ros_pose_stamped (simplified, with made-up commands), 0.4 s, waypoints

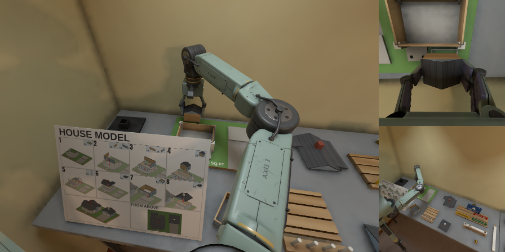R 787 276 868, 0 0 -100, -26 97 0, 78. Base. Camera 232 36 1318, 67 31 -67, 42 -91 0
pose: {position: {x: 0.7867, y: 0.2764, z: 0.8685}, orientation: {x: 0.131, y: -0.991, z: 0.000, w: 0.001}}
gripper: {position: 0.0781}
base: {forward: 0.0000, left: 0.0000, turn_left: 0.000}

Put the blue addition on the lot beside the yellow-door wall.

pose: {position: {x: 0.7847, y: 0.2839, z: 0.8373}, orientation: {x: 0.131, y: -0.991, z: -0.001, w: -0.001}}
gripper: {position: 0.0692}
base: {forward: 0.0000, left: -0.0001, turn_left: 0.000}
